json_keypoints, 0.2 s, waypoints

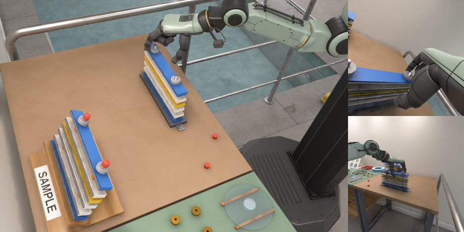R 657 -135 145, 32 -12 -94, 88 -33 34, 50, tips 19 9 149, 20 104 150, 8 52 89, -14 48 80. Base. Camera 852 691 812, -20 -63 -75, -97 20 9
{"arm": {"points": [619.0, -120.4, 257.7, 626.5, -123.4, 133.0, 688.0, -146.6, 156.9], "thumb": [19.3, 9.1, 148.7], "index": [20.5, 104.3, 150.2], "middle": [8.2, 52.0, 89.3], "ring": [-13.7, 48.0, 79.6]}, "base": [0.0, 0.0, 0.000]}

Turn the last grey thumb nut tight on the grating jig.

{"arm": {"points": [623.8, -123.3, 257.5, 631.5, -126.3, 132.7, 693.2, -149.9, 156.9], "thumb": [19.3, 9.0, 148.7], "index": [19.5, 104.9, 150.3], "middle": [8.2, 52.0, 88.9], "ring": [-13.8, 48.6, 79.0]}, "base": [-0.1, 0.0, 0.000]}
